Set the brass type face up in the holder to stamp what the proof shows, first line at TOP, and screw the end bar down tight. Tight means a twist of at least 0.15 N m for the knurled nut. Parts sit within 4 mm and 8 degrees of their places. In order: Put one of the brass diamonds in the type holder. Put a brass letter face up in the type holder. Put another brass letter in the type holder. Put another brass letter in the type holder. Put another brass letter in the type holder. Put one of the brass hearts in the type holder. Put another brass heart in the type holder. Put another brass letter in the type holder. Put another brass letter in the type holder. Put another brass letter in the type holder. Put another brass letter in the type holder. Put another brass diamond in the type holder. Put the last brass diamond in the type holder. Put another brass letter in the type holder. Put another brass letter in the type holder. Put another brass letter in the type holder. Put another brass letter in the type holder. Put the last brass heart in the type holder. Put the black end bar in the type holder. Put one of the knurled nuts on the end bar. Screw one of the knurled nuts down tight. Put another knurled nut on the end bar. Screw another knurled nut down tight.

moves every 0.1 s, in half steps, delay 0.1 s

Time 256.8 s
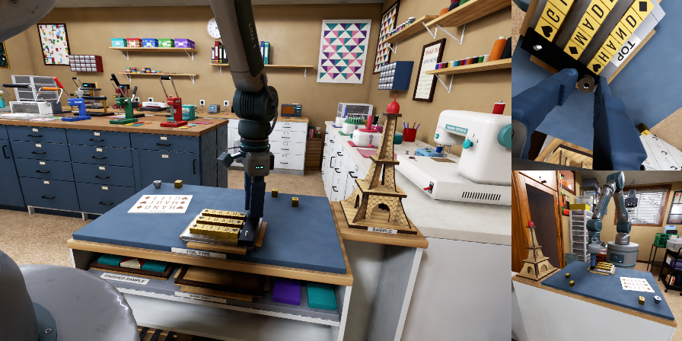C518 R498572401498600506469493595030e473432345

R487498490500384500500
R489498487500384500500
R492498485497384500500
R496498484499384498500
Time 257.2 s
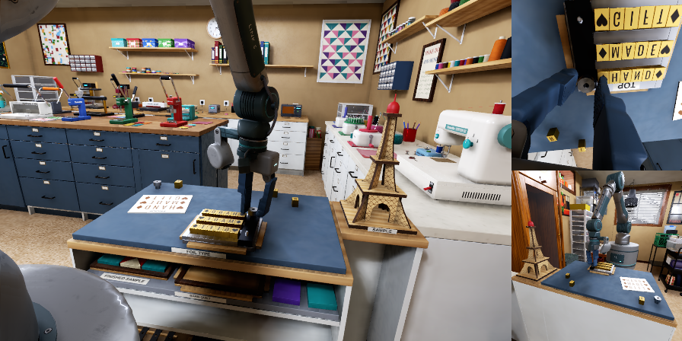C518 R495572399494600503408493539030e473432345

R499498482500384500500
R503496482498386500500
R504496484498386500500
R507498488501384498500
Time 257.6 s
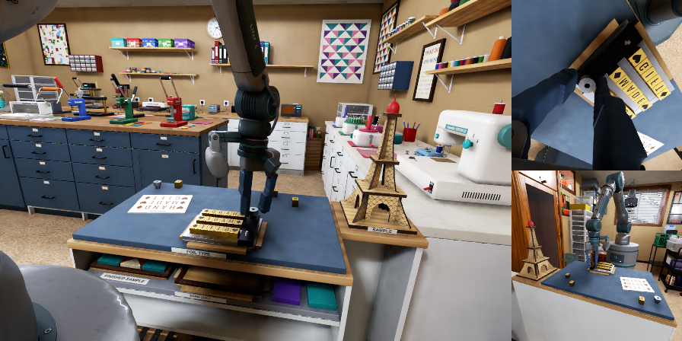C518 R496572396494600497411493456030e473432345

R510498488501384498500
R513498493499386499500
R513500499499394498470
R507500502499432498500
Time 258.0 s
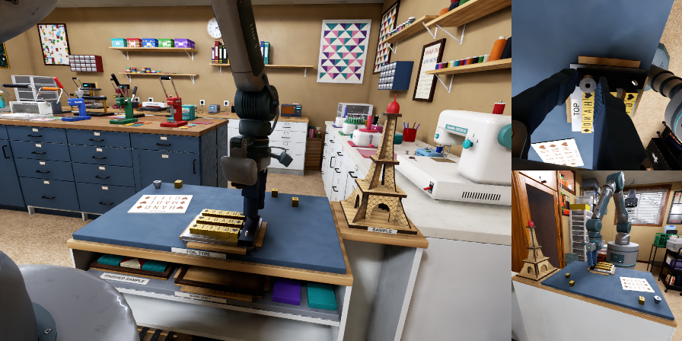C518 R498572394498600494474493404030e473433345

hold
R500498500
R500498498500508500500
R496498500500546500500
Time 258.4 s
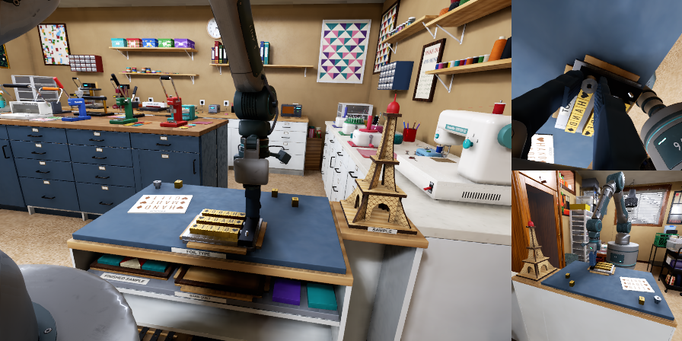C518 R499573395500600493494493400021e473433346

R492498503502588500500
R491498504502608500500
R491498506503610501500
R493498507501610502500
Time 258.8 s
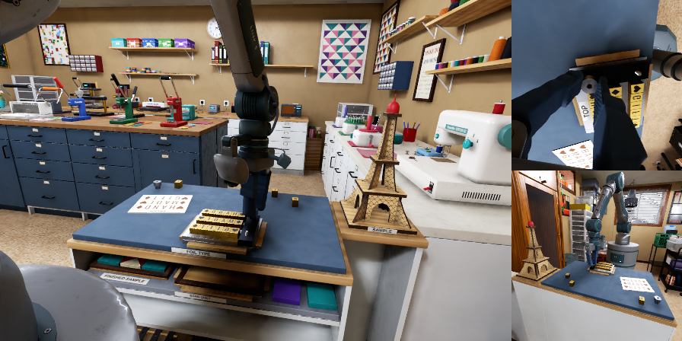C518 R497573395496600494436493423021e473433346

R494498509501610501500
R496498509502612501500
R498498510502612501500
R500498510502610500500
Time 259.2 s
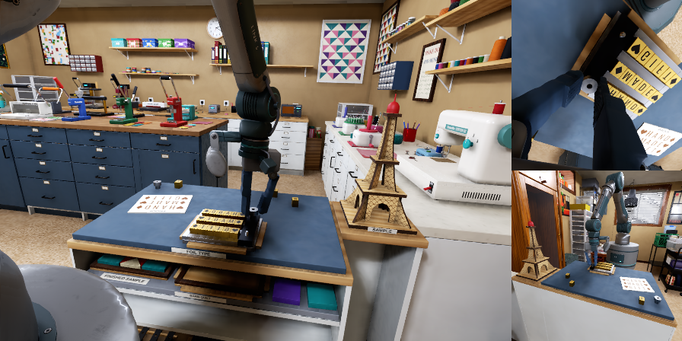C518 R496573398493600499400493494021e473433345

R502498510502610502500
R504498507502610501500
R505498506503602501500
R502498503501564502500
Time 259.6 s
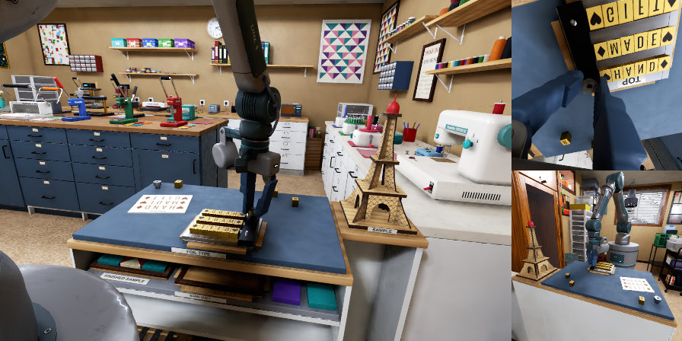C518 R497573400495600504427494568021e473433345

R500498500501524501500
hold
hold
R498498499502516501500
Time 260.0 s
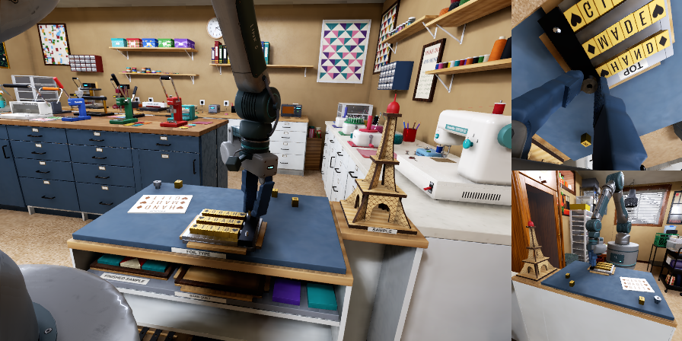C518 R498573400496600505442493581021e473432345

R500498500502530501500
R500498500502536501500
R500498500502538501500
R500498500502538501500
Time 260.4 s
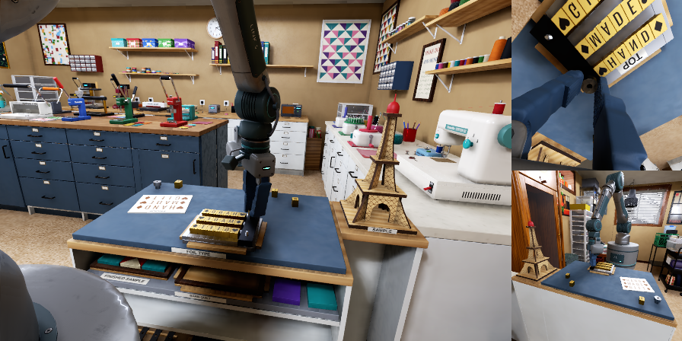C518 R498573400497600506460493592021e473432345

R500498500502538501500
R500498500502538501500
R500498500502538500500
R500498500502538500500
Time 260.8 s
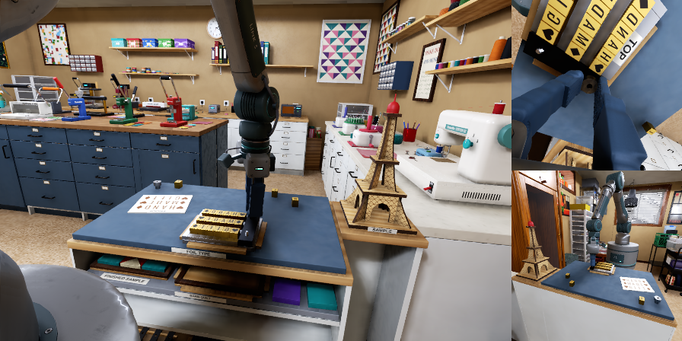C518 R499573400499600507487493599021e473432344

R500498500502536500500
R498498498500500500500
hold
hold
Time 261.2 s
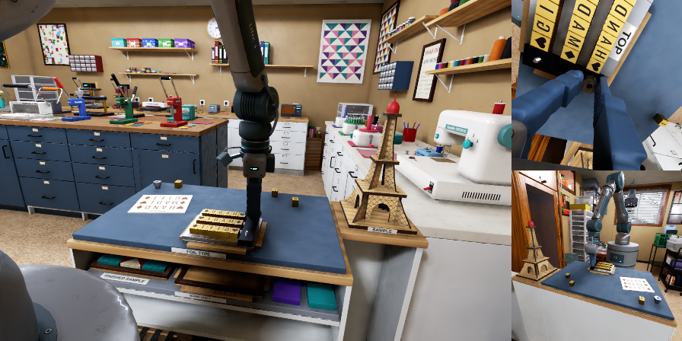C518 R499573400500600507498493600021e473432344

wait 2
R498498498500502500500
R498498498500512500500
R500498498500526500500
R500498498500534500500
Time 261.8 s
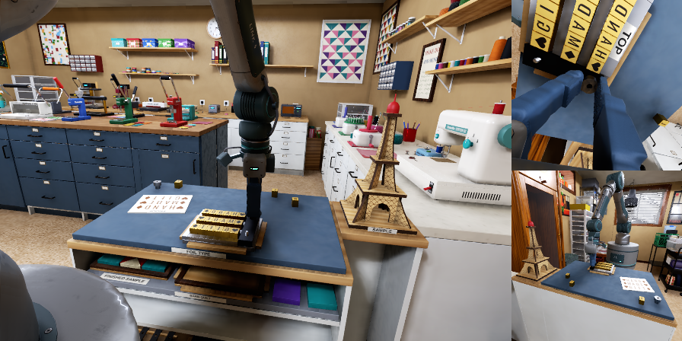C518 R499573400500600507503493600021e473432344

R500498498500532500500
R500498498502522500500
hold
hold
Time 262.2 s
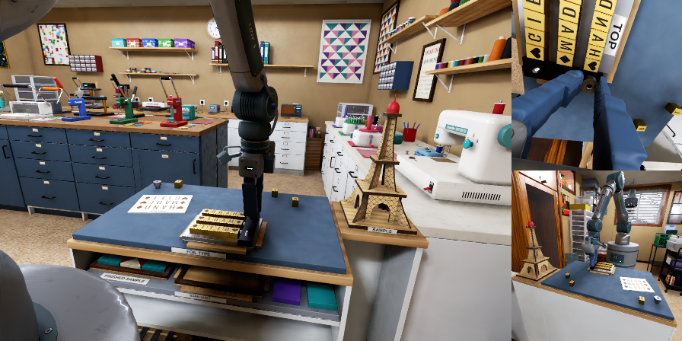C518 R500573400501600507521493598022e473432344

R498498498500502500510
R498498498500502500507
hold
hold
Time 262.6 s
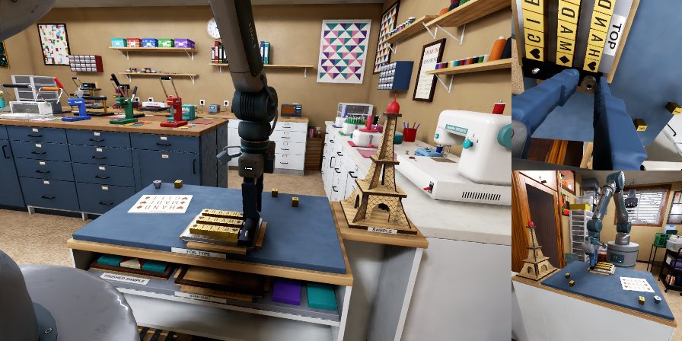C518 R500573401502600507521493597032e473432344

hold
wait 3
R500492500
R499484504
R501466504496500501500
